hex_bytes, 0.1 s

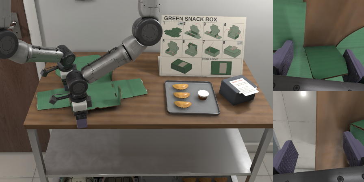R -208 869 953, 0 100 -1, -25 2 97, 85. L -309 873 1218, -7 95 29, -23 -30 93, 86. Base. Camera 903, 1 61 79, 100 -2 0

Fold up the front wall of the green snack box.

80079B81A8008008001108008008008008008000FA800800800
